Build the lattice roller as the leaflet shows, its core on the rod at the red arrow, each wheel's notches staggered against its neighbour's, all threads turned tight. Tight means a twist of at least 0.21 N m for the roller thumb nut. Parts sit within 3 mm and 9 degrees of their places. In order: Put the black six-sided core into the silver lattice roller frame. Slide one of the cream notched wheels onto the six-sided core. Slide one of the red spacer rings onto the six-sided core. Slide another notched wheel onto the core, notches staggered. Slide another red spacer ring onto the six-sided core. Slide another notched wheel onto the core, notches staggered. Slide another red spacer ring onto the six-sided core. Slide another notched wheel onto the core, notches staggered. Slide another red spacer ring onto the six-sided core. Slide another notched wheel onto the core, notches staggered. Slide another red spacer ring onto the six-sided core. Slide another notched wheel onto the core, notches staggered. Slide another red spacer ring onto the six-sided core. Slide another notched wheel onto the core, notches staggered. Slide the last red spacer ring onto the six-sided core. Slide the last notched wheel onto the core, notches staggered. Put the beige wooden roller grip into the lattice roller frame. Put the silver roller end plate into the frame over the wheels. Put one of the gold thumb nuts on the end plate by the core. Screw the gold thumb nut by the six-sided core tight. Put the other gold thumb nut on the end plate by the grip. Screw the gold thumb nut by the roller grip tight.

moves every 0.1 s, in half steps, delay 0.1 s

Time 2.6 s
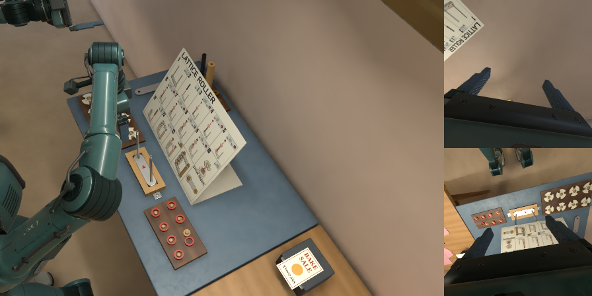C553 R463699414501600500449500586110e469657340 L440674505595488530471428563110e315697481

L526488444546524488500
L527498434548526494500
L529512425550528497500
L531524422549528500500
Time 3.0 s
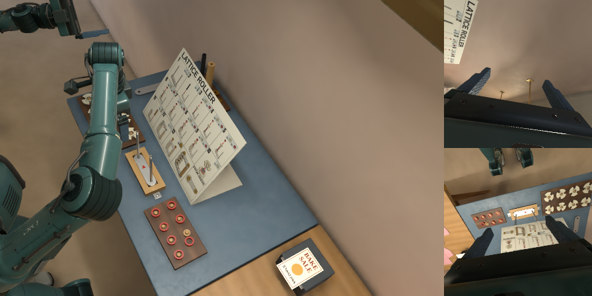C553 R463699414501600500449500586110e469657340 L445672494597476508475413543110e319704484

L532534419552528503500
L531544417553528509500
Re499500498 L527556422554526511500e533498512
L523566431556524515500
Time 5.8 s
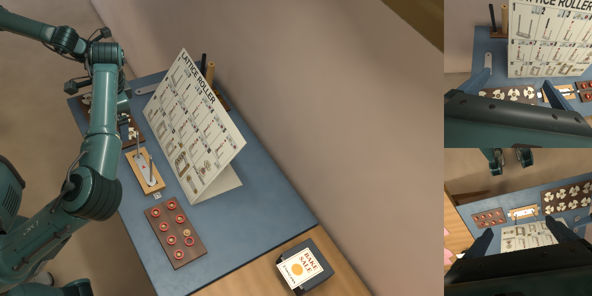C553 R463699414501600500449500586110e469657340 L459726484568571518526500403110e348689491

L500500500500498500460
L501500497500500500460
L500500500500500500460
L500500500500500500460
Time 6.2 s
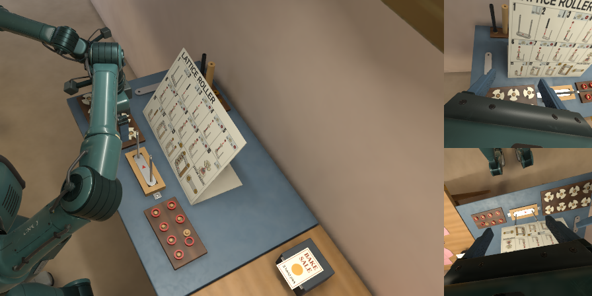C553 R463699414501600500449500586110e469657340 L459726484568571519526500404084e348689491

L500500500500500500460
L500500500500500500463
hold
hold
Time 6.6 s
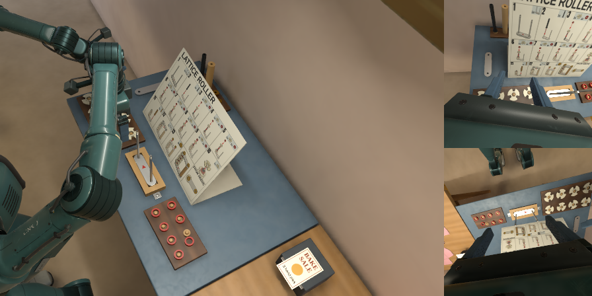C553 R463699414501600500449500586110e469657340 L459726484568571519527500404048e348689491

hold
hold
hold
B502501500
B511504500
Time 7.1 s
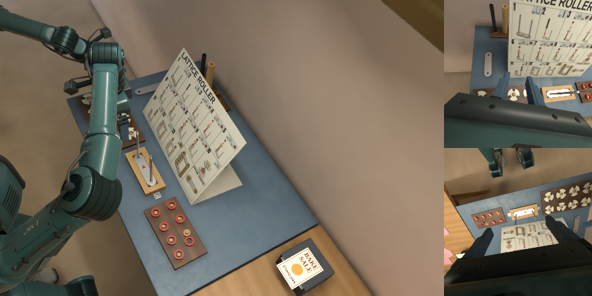C553 R463699414501600500449500586110e469657340 L459726484568571519527500404033e348689491

B524510500
B537515501
B546518501
B552520501
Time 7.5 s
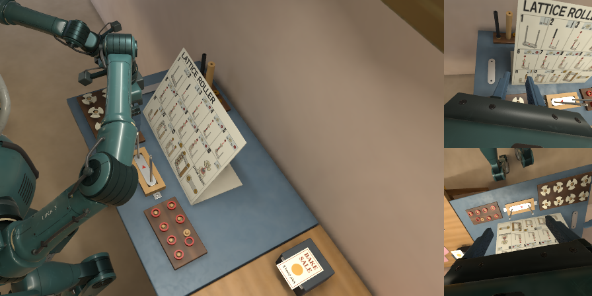C553 R471699424501600500449500586110e475657348 L467726495568571519527500404033e354689499

B552521501
B549520501
B541516500
B528511500
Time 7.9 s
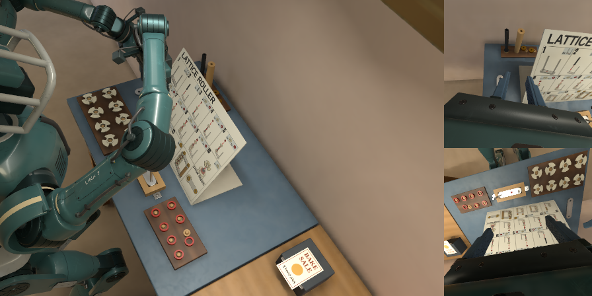C553 R486699444500600500449500586110e490657367 L482726514568571519527500404033e369689518

B514506500
hold
hold
hold
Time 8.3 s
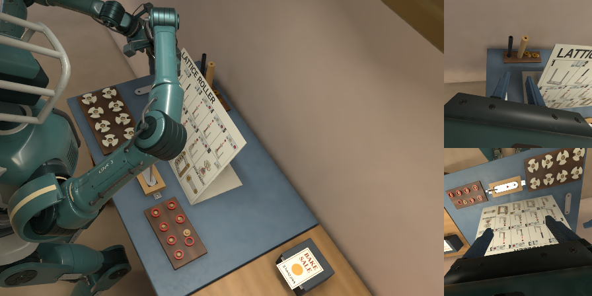C553 R490699449500600500449500586110e496657375 L485726519568571519527500404033e375689525

hold
hold
hold
hold
L524504523500502500500
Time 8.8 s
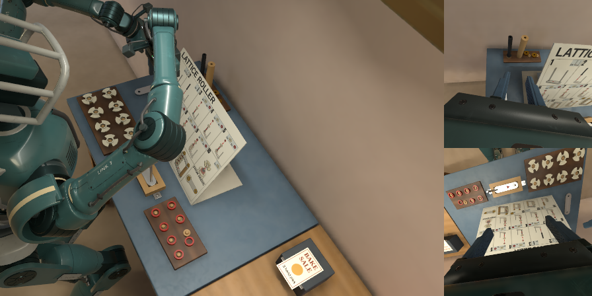C553 R490699448501600500449500586110e495657374 L485726519568571519527500404033e374689525

L549506545500504500500
L568512552500508500500
L576514554500512500500
L581520551501514497500e571502496
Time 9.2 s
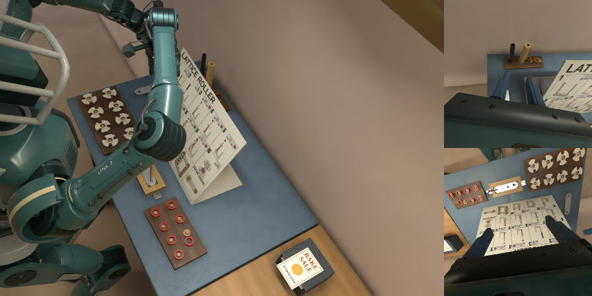C553 R490699448501600500449500586110e495657374 L494727527568571517524500403033e382688525

L583524543501516497500
L584526537502520499500
L586526532502520499500
L574524524501518497500
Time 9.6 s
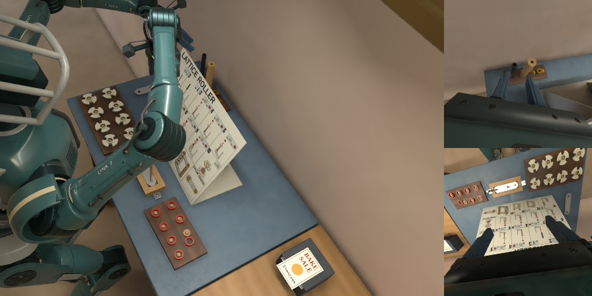C553 R490699448501600500449500586110e495657374 L512732537570571508511500401033e399691524

L554520516499514498500
L529510508
L508502502502502499500
hold
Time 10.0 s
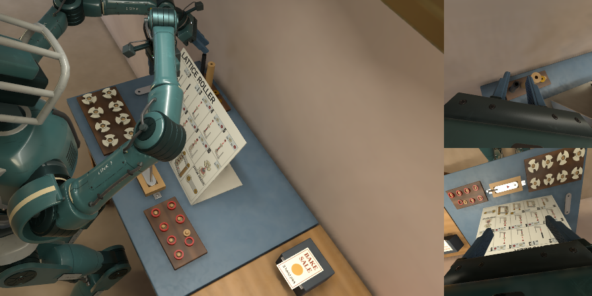C553 R490699448501600500449500586110e495657374 L524737541571571501502500400033e412697521

L500500500
L503502501500498500500
L500512500500490500500
L500524500499480498500
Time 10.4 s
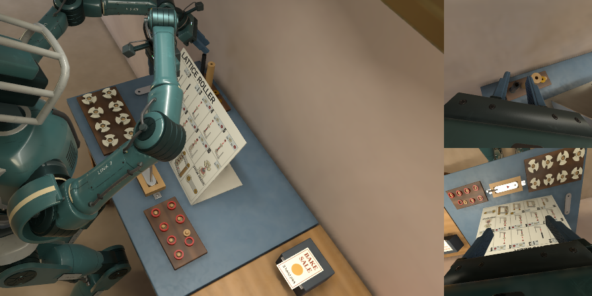C553 R490699448501600500449500586110e495657374 L524737541571570501502500400033e412697521

L499536503500472500500
L499542503500466500500
L500546500500464500500e517478489
L500552500500466500500e522482486
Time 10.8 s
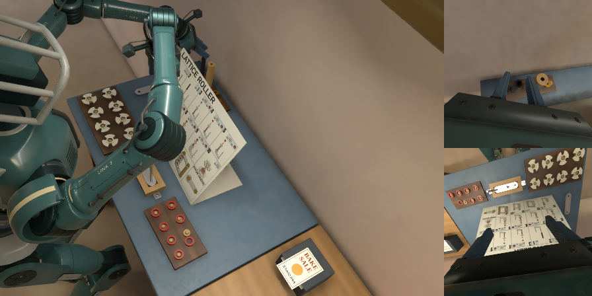C553 R490699448501600500449500586110e495657374 L524744542570570515521500402033e412695521

L500558500500476500500e521500489
L500564500498486501500e519516493
L498566501498492501500
L500560500
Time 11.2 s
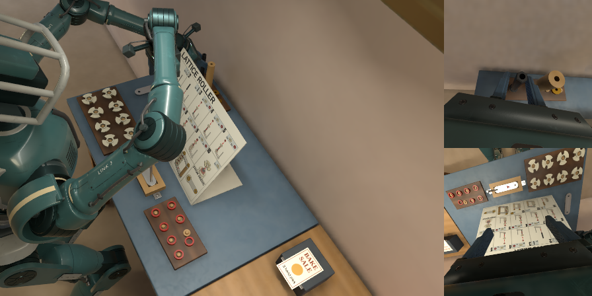C553 R490699448501600500449500586110e495657374 L524757541566570528539500408033e417695518

L500550500e501536502
L500534500e498534504
L500516500e498514501
L500504500
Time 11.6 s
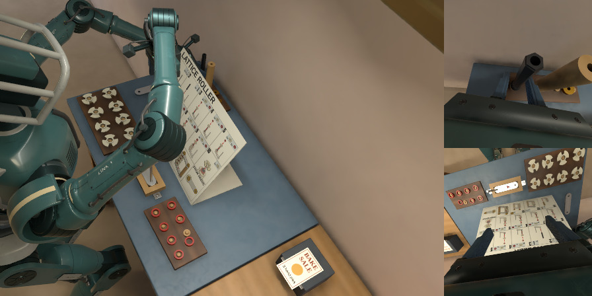C553 R490699448500600500449500586110e495657374 L524768541565571528540500408033e419702519

hold
hold
R500500500500500500460 L500500500500500500466
R500500500500500500460
R500500500500500500460
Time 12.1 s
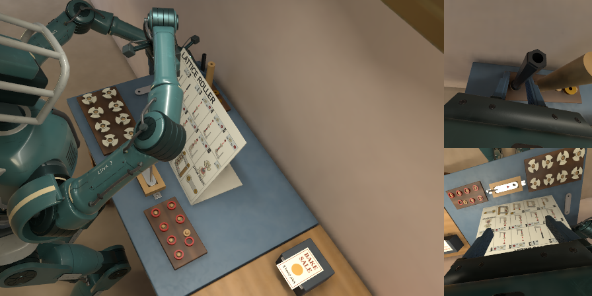C553 R490699448501600500449500586110e495657374 L524769541565570529540500408033e419702519

R500500500500500500460
R500500500500500500460
R500500500500500500460
R500500500500500500465
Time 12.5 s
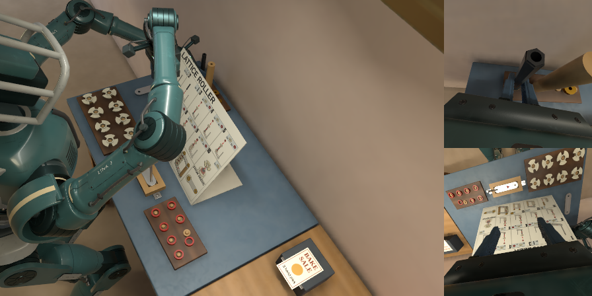C553 R490699448501600500449500586074e495657374 L524768541565570528540500408015e419702519

hold
hold
hold
R502500499498504501500 L500496500
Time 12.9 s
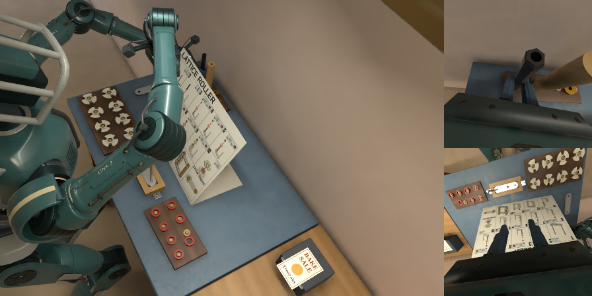C553 R490699448501600500449500586043e495657374 L524768541565570528540500408015e419702519

R510506489495528508500 L500474500
R519514481495556515500 L498450501
R525516475497572521500 L492436498
R527516476498576523500e518508465 L482428497500502500500
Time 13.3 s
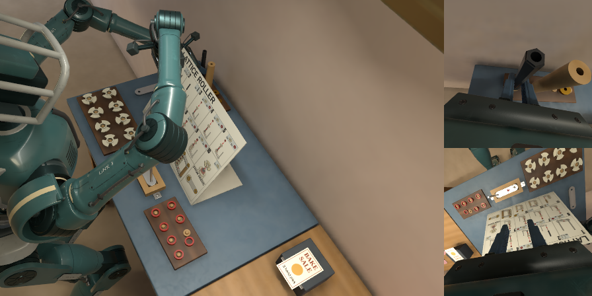C553 R492700446495600498469500595039e497658373 L524763541565570528540500408015e418699519

R528516478500576523500e517508456 L468416494
R527516479503576524500e519510448 L454412494500504500500
R529516479507578522500e519510439 L448410492500504500500
R532516483510578520500e515510429 L448410492500504500500
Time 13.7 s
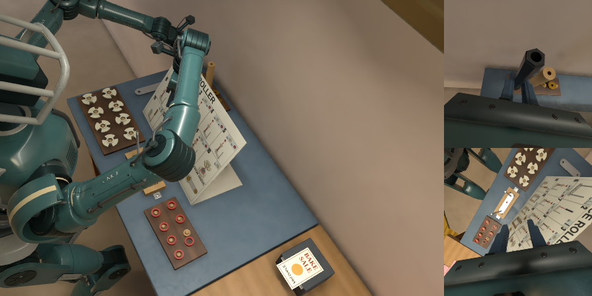C553 R497704442479598505520499598039e501660363 L519747540566570528539500408015e407691522

R532516483514576519500e511510423 L448410492500504500500
R534514483515576517500e504508420 L448408492498504501500
R534514483518578514500e496506418 L448408492498504501500
R537514484521578511500e487502419 L450410491500506500500
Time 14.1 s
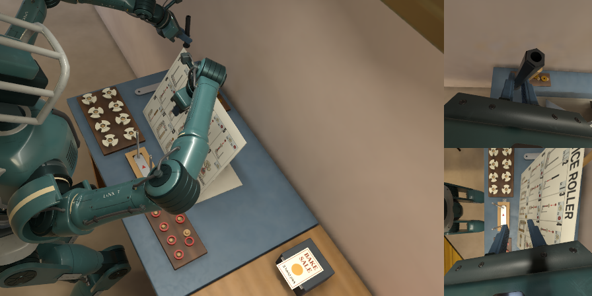C553 R505708437474591531577500564039e504662347 L505724538567570525536500407015e393684523

R541514482521578508500e480498423 L451412479500510500500
R544514480522578505500e479502428 L457420461499514503500
R544514480522576501500e484512437 L473442434501520502500
R546514479522574498500e489516448 L491468414500526500500
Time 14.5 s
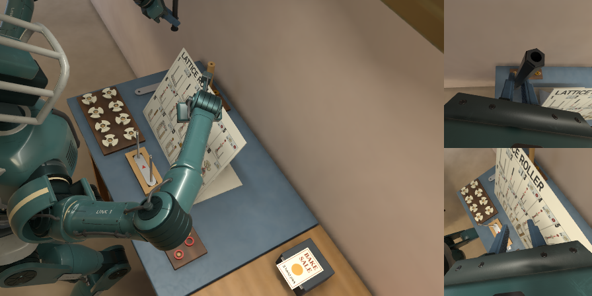C553 R513711434491584554599500516039e500662329 L496707535568570522530500405015e383680523

R543512478520570495500e489508464 L507494406498530501500
R538512478517566494500e486496481 L519512401498530501500
R525506487511542495500e491494494 L523524401500530500500
R511502495505516497500 L525528397500530500500
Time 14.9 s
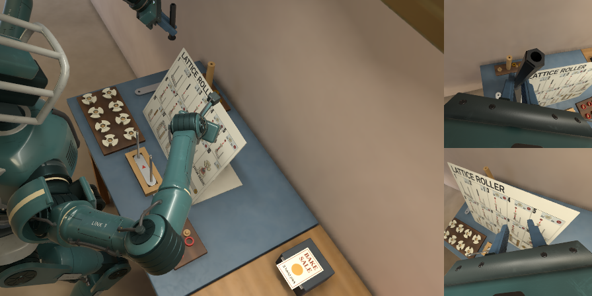C553 R523714429530573562590500457039e498664321 L496702513571570506508500400015e384678522

R504500500 L525528400500530500500
L525530400500530500500e542494492
L526528399499530498500e548492489
L525526400499530498500e551496487
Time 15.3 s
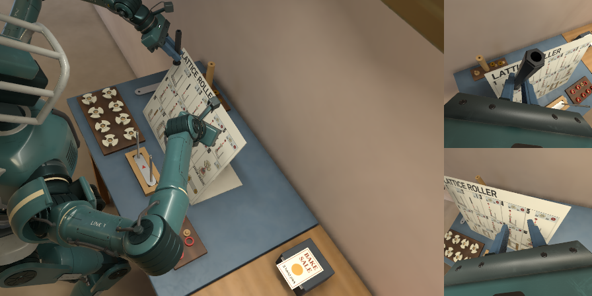C553 R525714428535571562587500451039e498664321 L502709490570570490485501401015e393677521

L524526398500532500500
L525526400500530500500
L523526408498528501500
L518524416498526501500
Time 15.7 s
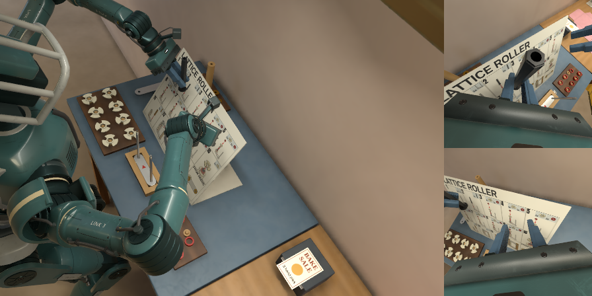C553 R525714428535571561587500451039e498664321 L508714467566570474462501407015e405677518

L511514446499516498500
L504504481
hold
hold
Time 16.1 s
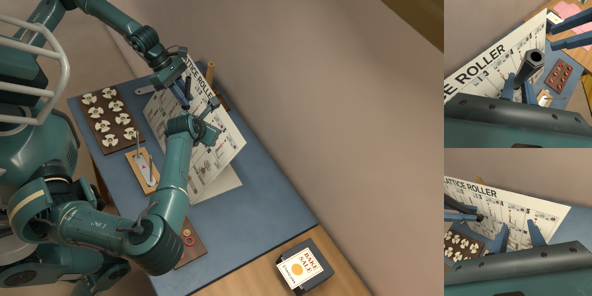C553 R525714428535571561587500451039e498664321 L511718455563570465451500413015e413678515

B499500500
B494501500
B484503500
B471505500
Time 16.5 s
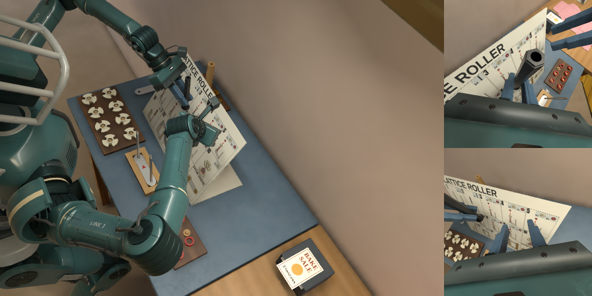C553 R524714428535571561587500451039e497664320 L510718455562570465451500413015e412678515

B459507500
B449508500
B443510500
B440511500
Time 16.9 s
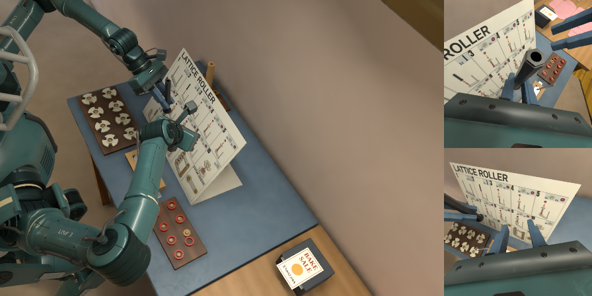C553 R508714422535571561587500451039e481664314 L494718449563570465451500413015e396678509

B441510500
B444509500
B450508500
B459507500
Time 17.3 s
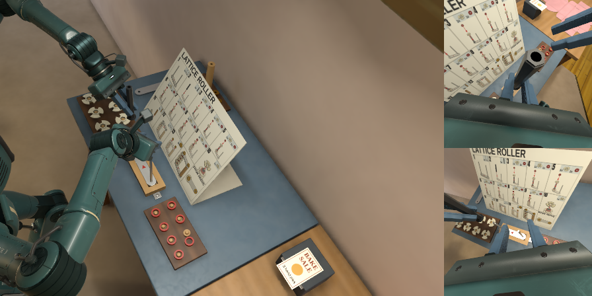C553 R483714412535571561587500451039e456664305 L469718439563570465451500413015e371678499

B471505500
B483503500
hold
hold
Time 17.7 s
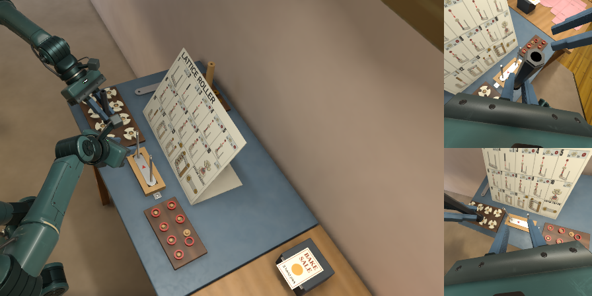C553 R469714407535571561587499451039e442664300 L455718434563570465451500413015e358678494

hold
hold
L499498498
hold
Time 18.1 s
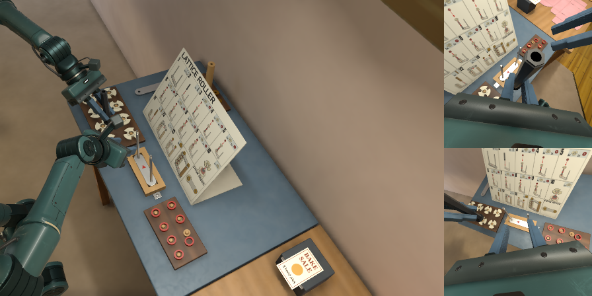C553 R470714407535571561587500451039e443664300 L456718435563570465451500413015e358678494

hold
R517528494e517528494 L509510492
R536556489e533558489 L519520486
R550574485e538576486 L526530481
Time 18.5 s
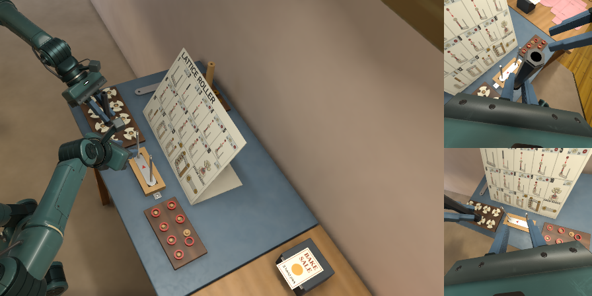C553 R471716407535571561587499451039e444666299 L456718434563570465451500413015e359678494

R552578484e531572485 L522534482
R552580484e524566490 L516534488
R554580485e519558493 L510530494
R554580485 L505518497500502500500
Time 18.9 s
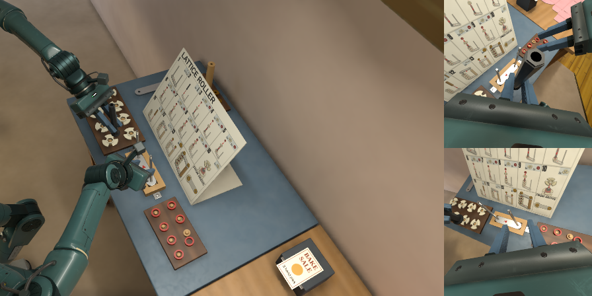C553 R484735404535571562587500451039e451682297 L461727430563570465451500413015e365680492

R552580484
R550580483
R552578484e512546504
R547572485e511542507
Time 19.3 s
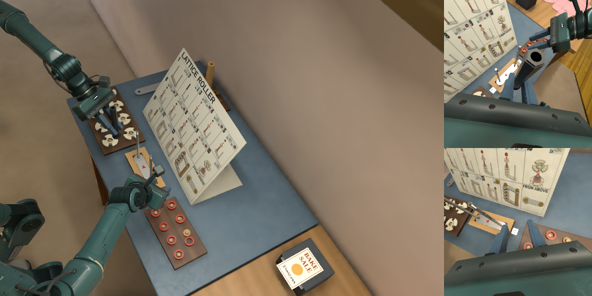C553 R496753401535571562587500451039e455691298 L462728430562570465451500413015e366681491

R541562486e510526513
R524534492
R508510497
hold
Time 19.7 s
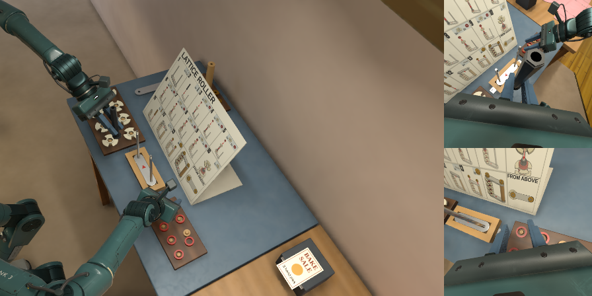C553 R503764399535571562587500451039e457698300 L462728430562570465451500413015e366681491

hold
R501514502 L516500511
R501528502 L534498521500502500500
R501534502 L544498525499504498500
R501532502503500501500 L545500524499504498500
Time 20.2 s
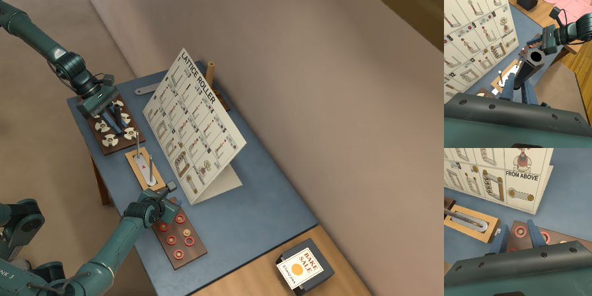C553 R503767399535571562587500451039e457699301 L465728432562570464450500413015e368683491

R500528500 L540502522
R500520500 L533504519500502500500
R500510500 L519508512
R500504500 L508516505
